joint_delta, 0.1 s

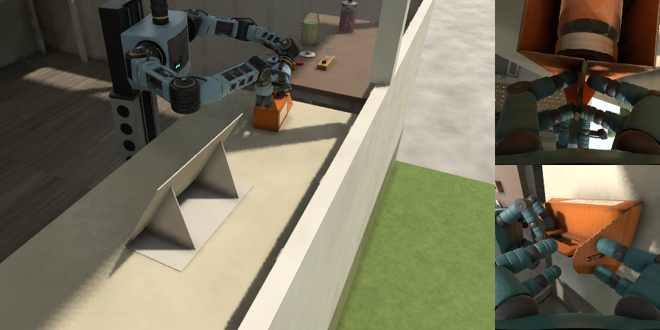R joints 87 41 -88 103 -74 55 -29, 478 -1 137, 6 64 -77, -7 -77 -64, 40, tips 19 -28 112, 19 28 112, -19 28 112, -19 -28 113. L joints 66 49 -71 92 -54 65 28, 479 70 113, -13 -81 -57, 99 -8 -11, 8, tips 19 17 111, 19 -7 120, -19 -7 107, -19 7 106. Torso joints 625. Base. Camera 780 -1515 905, -20 79 -58, 97 25 1

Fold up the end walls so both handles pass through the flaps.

R501498499502497497505501t500500500i500500500m500501501r500500500 L497503499506498497498502t500500499i500498502m500512489r500488490 B500500500
